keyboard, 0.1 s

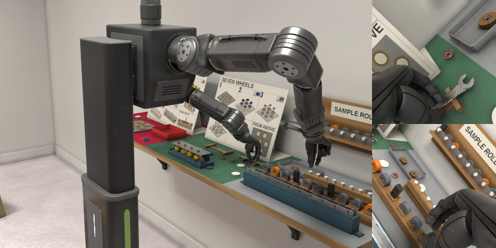R 397 489 1331, 0 100 0, 60 0 80, 16, tips 12 25 104, 20 54 105, 5 54 106, -8 33 55, -18 33 50. L 270 622 1723, 0 100 0, -82 0 -58, 6, tips 12 -30 104, 20 -49 105, 5 -49 105, -8 -35 47, -17 -32 45. Base. Camera 640, 0 27 96, 100 -1 0

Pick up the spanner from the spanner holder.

L> d1 r4 x6
